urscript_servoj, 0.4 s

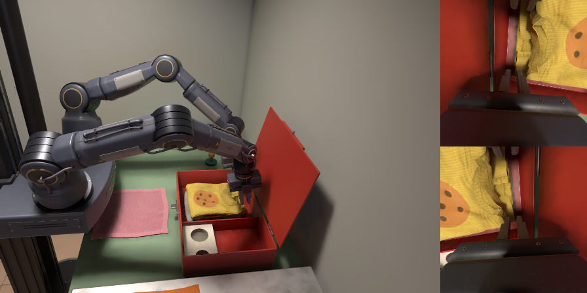R joints 2 68 18 65 -47 49 -56, 639 -98 81, 16 7 -98, 99 -1 16, 14. L joints -14 72 0 59 -25 46 -60, 640 27 81, 16 -7 -98, -99 -1 -16, 14. Torso joints 578. Base. Camera 353 -935 815, 18 84 -51, 98 -16 7
servoj([0.0365, 1.1898, 0.3158, 1.1304, -0.8133, 0.8569, -0.9748]) # right
rq_move(223) # right
servoj([-0.2401, 1.2500, 0.0028, 1.0329, -0.4363, 0.8073, -1.0549]) # left
rq_move(223) # left
set_torso([0.578])
set_base([0.000, 0.000, 0.0000])

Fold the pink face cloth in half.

servoj([0.0372, 1.1902, 0.3133, 1.1323, -0.8186, 0.8421, -0.9726]) # right
servoj([-0.2428, 1.2487, -0.0032, 1.0430, -0.4417, 0.7866, -1.0483]) # left
